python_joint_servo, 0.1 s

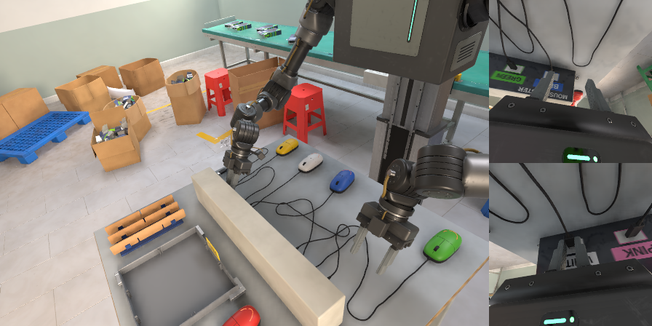R joints 22 20 -27 89 -42 -68 70, 581 -225 838, 48 0 -88, 0 100 0, 17. L joints 35 44 -52 112 -72 -57 127, 501 286 899, 48 0 -88, 0 100 0, 60. Torso joints 862. Camera 894 507 1502, -38 -72 -59, -82 55 -14
right.servo_j([0.379, 0.358, -0.474, 1.552, -0.730, -1.179, 1.222])
right.gripper.move(0.017)
left.servo_j([0.618, 0.768, -0.899, 1.951, -1.255, -0.988, 2.216])
left.gripper.move(0.060)
torso.move(0.862)

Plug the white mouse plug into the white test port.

right.servo_j([0.399, 0.355, -0.485, 1.520, -0.711, -1.163, 1.209])
right.gripper.move(0.000)
left.servo_j([0.619, 0.766, -0.899, 1.944, -1.252, -0.986, 2.210])
